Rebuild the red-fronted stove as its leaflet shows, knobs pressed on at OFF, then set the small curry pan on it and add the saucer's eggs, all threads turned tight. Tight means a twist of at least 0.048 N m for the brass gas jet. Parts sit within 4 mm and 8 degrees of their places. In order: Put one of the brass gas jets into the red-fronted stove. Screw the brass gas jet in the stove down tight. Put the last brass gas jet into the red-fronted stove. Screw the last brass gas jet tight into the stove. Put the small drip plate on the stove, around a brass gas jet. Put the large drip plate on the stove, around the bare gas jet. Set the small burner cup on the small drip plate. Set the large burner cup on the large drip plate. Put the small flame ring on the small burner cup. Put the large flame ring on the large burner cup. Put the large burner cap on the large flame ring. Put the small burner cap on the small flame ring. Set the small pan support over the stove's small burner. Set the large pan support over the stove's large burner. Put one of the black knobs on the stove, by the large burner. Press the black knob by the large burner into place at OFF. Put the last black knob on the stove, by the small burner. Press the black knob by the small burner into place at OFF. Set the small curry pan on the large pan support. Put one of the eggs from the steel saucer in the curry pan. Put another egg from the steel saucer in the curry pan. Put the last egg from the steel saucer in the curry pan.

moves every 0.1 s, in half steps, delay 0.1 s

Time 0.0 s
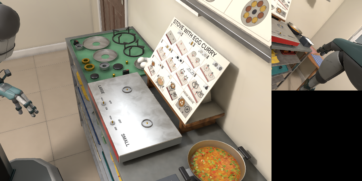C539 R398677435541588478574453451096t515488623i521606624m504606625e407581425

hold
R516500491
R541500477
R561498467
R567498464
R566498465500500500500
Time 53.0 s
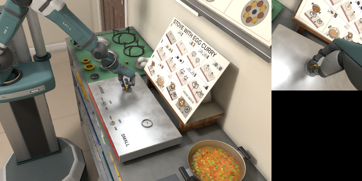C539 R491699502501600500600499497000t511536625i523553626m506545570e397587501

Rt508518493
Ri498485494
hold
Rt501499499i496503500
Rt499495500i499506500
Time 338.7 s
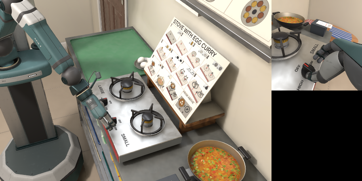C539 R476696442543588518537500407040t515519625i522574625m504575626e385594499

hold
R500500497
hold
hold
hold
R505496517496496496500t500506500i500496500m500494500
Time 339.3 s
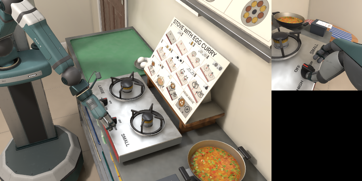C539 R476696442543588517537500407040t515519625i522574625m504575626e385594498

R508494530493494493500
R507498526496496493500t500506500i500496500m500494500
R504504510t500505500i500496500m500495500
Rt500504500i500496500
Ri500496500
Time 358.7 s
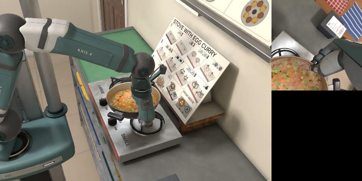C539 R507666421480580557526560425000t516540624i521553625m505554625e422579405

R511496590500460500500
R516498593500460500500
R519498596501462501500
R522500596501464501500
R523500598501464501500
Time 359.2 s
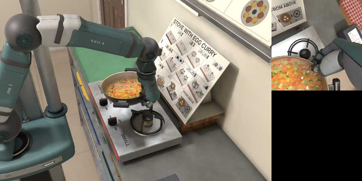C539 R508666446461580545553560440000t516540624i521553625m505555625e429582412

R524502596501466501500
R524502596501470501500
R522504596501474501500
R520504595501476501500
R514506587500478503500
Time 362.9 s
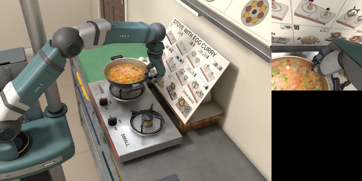C539 R514678492443580521575560472000t516540624i521553625m506553625e447604437

Rt500498500i500503500m500503500
Rt500496500i500504500m500505500
Rt500489500i500512500m500512500
Rt499488500i500512500m499510500
Rt499492500i500508500
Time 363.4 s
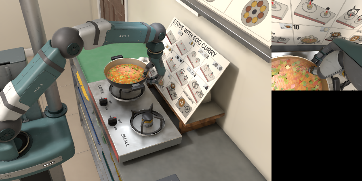C539 R514678492443580521575561472015t516532624i521562625m505562625e448604437

hold
hold
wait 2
R507490496501502499500
R516478494501504499500
R528462489501506499500
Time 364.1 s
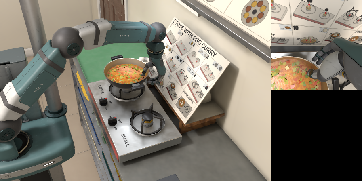C539 R515676491444580521575560472025t515526624i521567625m504566625e448604437

R533452483500506500500
R533450473500508500500
R528458462500508500500t500494500i500507500m500508500
R533468438502508496500t500482500i500518500m500519500
R546478413505506490500
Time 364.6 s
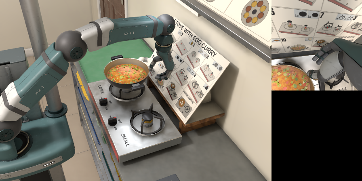C539 R523666485446580525573560467032t515523624i521571625m504571625e451606435

R555488400507500483500t500489500m500510500
R554492398507492478500
R551496401506486471500
R549500405505482466500
R548502409502480466500
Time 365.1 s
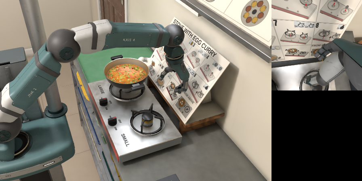C539 R537663460460587528584547474061t515509624i521585625m504584625e449598422

R546502413499480466500
R544502415496482466500
R545502412493484466500
R548504406491484465500
R551506401488488468500
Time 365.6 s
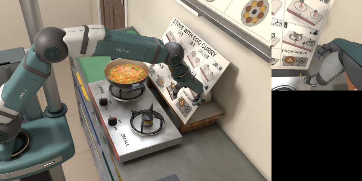C539 R549664438484597520597519488061t515509624i521585625m504584625e444592412

R552506400489494472500
R551504401490500480500
R544502415494504487500
R535502434497506494500
R519500461499506499500
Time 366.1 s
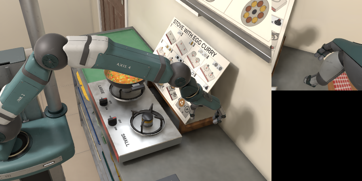C539 R562665415501599511599500490061t515509624i521585625m504584625e446592405

R507500483
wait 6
R499500499
hold
hold
R500500500
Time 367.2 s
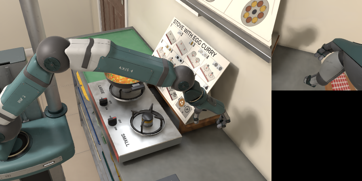C539 R564666412501599511599500488061t515509624i521585625m504584625e448594403

B499500500
B494500500
B487500500
B479500500
B473500500
B466500500
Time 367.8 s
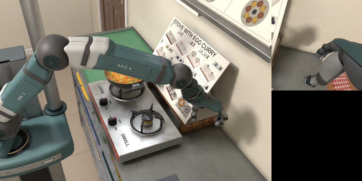C539 R563666415501599511599500488061t515509624i521585625m504584625e446594408

B460500501
B454500501
B449500501
B443500500
B438500500
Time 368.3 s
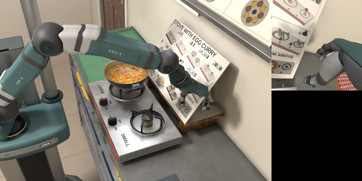C539 R555666433501599511599500488061t515509624i521585625m504584625e438594427

B434500500
B430500501
B427500501
B425500500
B424500500
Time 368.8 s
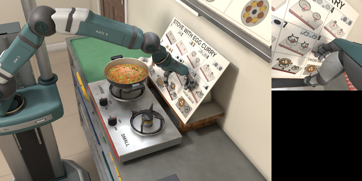C539 R543666464501599511599500488061t515509624i521585625m504584625e425594459

B423500501
B422500501
B422500501
B424500500
B426500500
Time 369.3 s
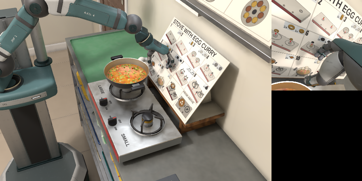C539 R526666504501599511599500488061t515509624i521585625m504584625e410594495

B428500500
B430500501
B434500501
B438500501
B443500500
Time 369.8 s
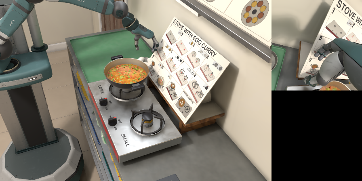C539 R512666538501599511599500489061t515509624i521585625m504584625e396594529

B449500500
B454500500
B460500500
B466500500
B473500500
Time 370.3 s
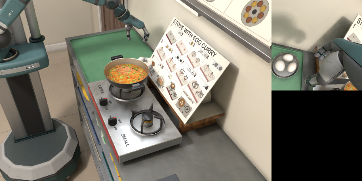C539 R502666562501599511599500489061t515509624i521585625m504584625e386594553

B480500501
B487500500
hold
hold
hold
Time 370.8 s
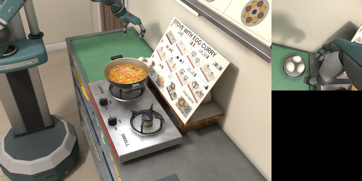C539 R498666571501599511599500489061t515509624i521585625m504584625e383594561

R513526499
R526552499
R540580497
R547592496501502499500
R547598496
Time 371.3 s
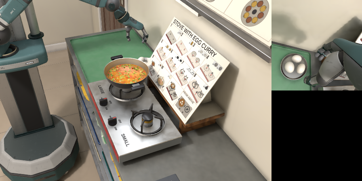C539 R503675570501599511599500489061t515509624i521585625m504584625e388599561

R547596496501502499500
R539580495
R530560497
R514532498
hold
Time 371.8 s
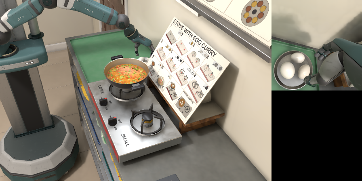C539 R514696569501599512599500487061t515509624i521585625m504584625e401615561

hold
R500498500
hold
R500504500
R500522500501502499500
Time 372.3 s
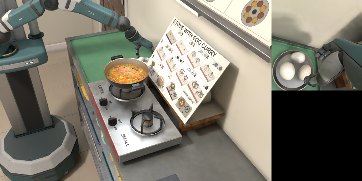C539 R515698569502599512599500487061t515509624i521585625m504584625e401616561

R500546503
R500556503
R501550501
R500536500
R499528499
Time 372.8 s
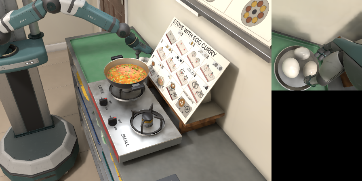C539 R515708569502599512599500486061t515509624i521585625m504584625e404620561

hold
R500504500
hold
Rt500506500i500495500m500495500
hold
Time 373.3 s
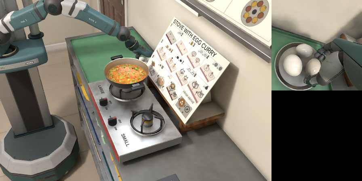C539 R515712569502599512599499486060t515509624i521584625m504584625e405622561

Rt500506500i500495500m500495500
Rt500504500i500495500m500495500
Rt500504500i500495500m500496500
Rt500504500i500495500m500496500
Rt500499500i500501500m500496500
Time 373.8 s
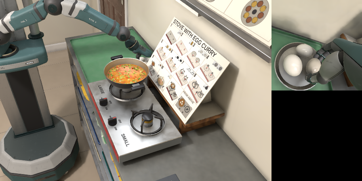C539 R515712569502599512599499486046t515516624i521577625m504576625e405622561

Rt500502500i500499500m499500500
Rt500507499i500496499m500500499
Rt501512498i500493499m500499499
Rm500497499
Ri499493499m500496500
Rt500509499m500495500
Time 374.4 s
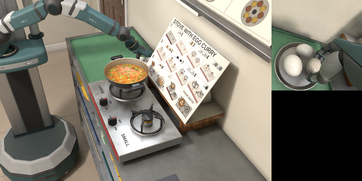C539 R515712569502599512599499486043t515518624i522576625m504576625e405622561

hold
hold
hold
hold
R499500501
hold
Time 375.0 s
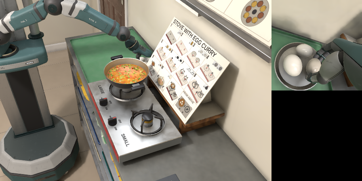C539 R515712569502599512599499486043t515517624i521575625m504575625e405622561

hold
R499500501
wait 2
R500496500
R500490500
R500480500
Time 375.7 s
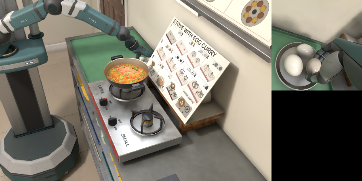C539 R515711570502599512599500486043t515517624i521575625m504575625e405622561

R500472500
R500462500
R497456500
R485444498
R469436495
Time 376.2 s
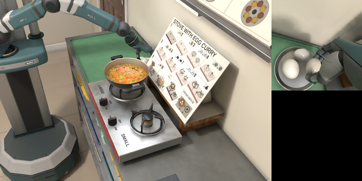C539 R515704570502599512599499486043t515517624i521575625m504575625e403618561

R446428494
R428428492
R416430490
R411436488
R410438489
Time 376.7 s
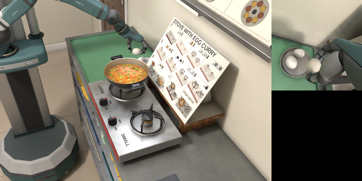C539 R501687568503599512599499486043t515517624i521575625m504575625e389600561

R410440489497498503500
R407440489
R407442489
R410442489
R414444488500502503500t499510499
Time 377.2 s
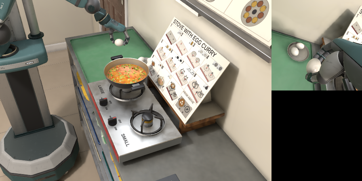C539 R477672565503599511599499486043t515517624i521575625m504575625e367583559

R427452490
R445464493
R472480496
hold
R500500500
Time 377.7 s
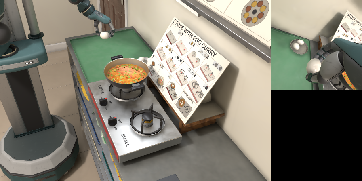C539 R461661563503599510599499485043t514517624i521575625m504575625e349576559

hold
hold
B505500500
B516500500
B529500500
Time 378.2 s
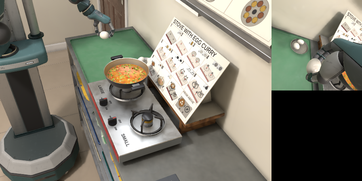C539 R461661563502599510599500485043t514517624i521575625m504575625e349576559

B541500500
B550500499
B558500499
Rt501510499m501496499 B565500499
B569500499
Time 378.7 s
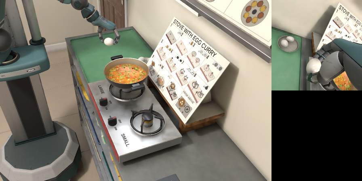C539 R470661543502599510599500485043t514517624i521575625m504575625e357576539

B570500499
B568500499
B565500499
B559500499
B551500499
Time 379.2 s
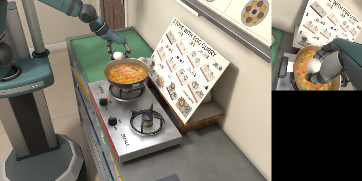C539 R483661510502599510599500485043t514517624i521575625m504575625e371576507

B541500500
B530500500
B518500500
hold
Rt502511498
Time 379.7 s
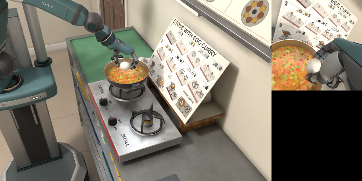C539 R490661492502599510599500485043t514517624i521575625m504575625e378576489

hold
hold
hold
hold
R497518505501500499500
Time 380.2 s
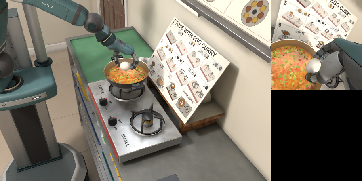C539 R490661492502599510599500485043t516517624i521575625m504575625e378576489

R495538510
R497548508501500499500
R498548504
R499542501
R497536500
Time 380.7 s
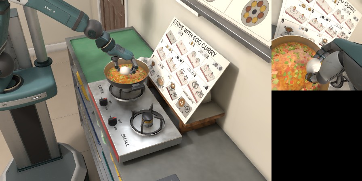C539 R490670494503599511599499485043t516517624i521575625m504575625e381577489

R500524500
R500518500t500510499m500496498
hold
R499504499
hold
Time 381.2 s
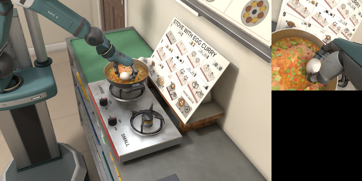C539 R490676494503599511599499485043t516517624i521575625m504575625e384578489

hold
R500498500
hold
hold
R501498499
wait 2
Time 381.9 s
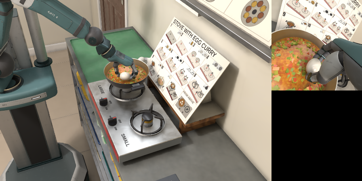C539 R490676494503599511599499485043t515517624i521575625m504575624e384578489

R499500499
hold
Rt500505500i500497500m500498500
Rt501500500i500499500m500499500
Rt500498500i500502500m500502500
Rt500496500i500504500m500504500
Rt500494500i500508500m500508500
Rm500507500
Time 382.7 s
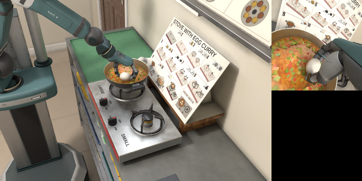C539 R490676494503599511599499485048t516514625i521577625m504577625e384578489

Rt500497500i500504500
hold
hold
Rm500500501
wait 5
R500502500
hold
hold
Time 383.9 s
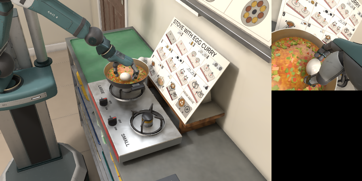C539 R490676494503599511599499485059t515509625i521584625m504584626e384578489

hold
R499488499
R499476499
R499458499
R500450503
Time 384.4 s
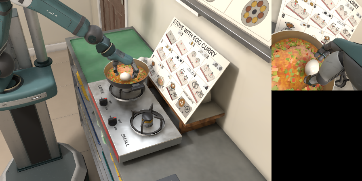C539 R490673493503599511599499485059t515509625i521584625m504584626e383578489

R503448516500496500500
R508456536499492499500i500501500m500501500
R515466567499484499500
R519476593496476498500
R521488607493468498500
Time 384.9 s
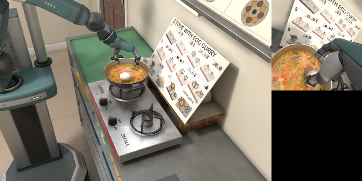C539 R492662503503599510600498493060t515509625i521584625m504584626e380577490

R522496609490466498500
R521504607489464497500
R518510602488464495500
R516516599488464495500
R515520594488466495500
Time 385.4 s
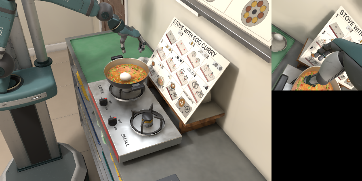C539 R498662528503600501597497524060t516509625i521584625m504585626e387580496

R515524591486466494500
R515526589486466494500
R515530589486466491500
R513536590486466491500
R515546591486466491500
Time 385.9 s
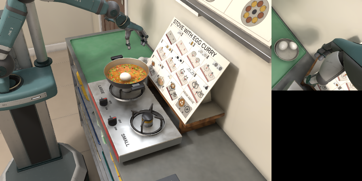C539 R502669550510599490585497552060t516509625i521584625m504585626e397585505

R513552593486466491500
R515562591488468492500
R514570587488470492500
R513578580492476494500
R512580573495482494500
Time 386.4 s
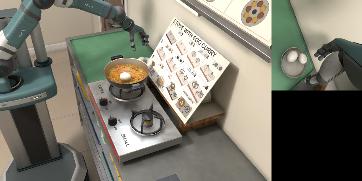C539 R507684572520596483567500575060t516509625i521584625m504585626e408596516

R508570557499488496500
R503556540500492497500
R500532521
hold
hold
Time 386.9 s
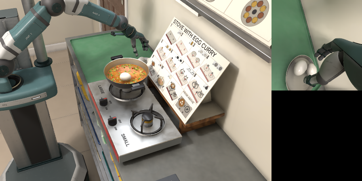C539 R509698582523596483560500580060t516509625i521584625m504585626e414607525

R500498500
R500502500
R500524500501502501500
R500546500501504504500
R500554500
R500550500
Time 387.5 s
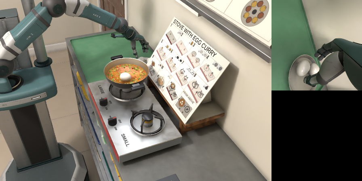C539 R509702583522596483562500579060t516509625i521584625m504585626e416609526

R499538499
R499528499
R500514500
hold
hold
